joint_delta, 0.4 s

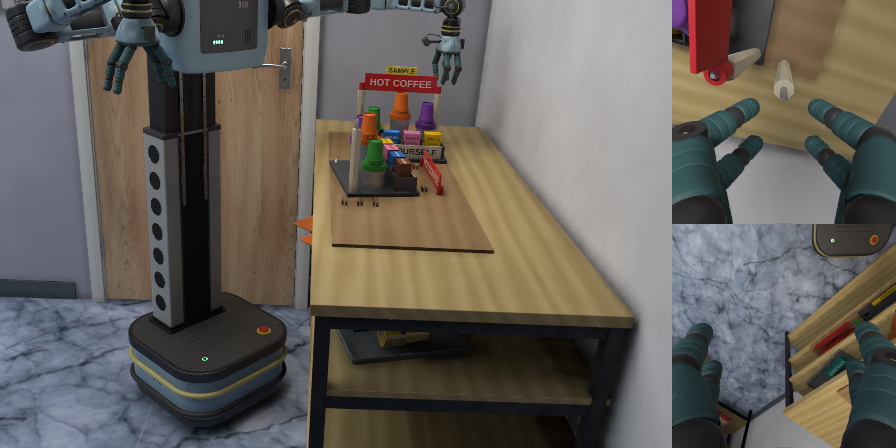R joints -49 80 75 124 99 -115 -63, 319 -410 309, 0 0 -100, 0 100 0, 112, tips 19 -66 131, 19 66 131, -19 66 131, -19 -66 131. L joints -33 97 28 63 -82 89 124, 386 652 219, 0 0 -100, -84 54 0, 39, tips 19 27 131, 19 -28 131, -19 -27 131, -19 27 131. Torso joints 778. Base. Camera 1597 -1224 619, -61 70 -39, 74 67 6

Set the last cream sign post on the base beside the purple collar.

Rt500500500i500500500m500500500r500500500 L493492494507500480507491t500496499i500508498m500508498r500492498 B500500500
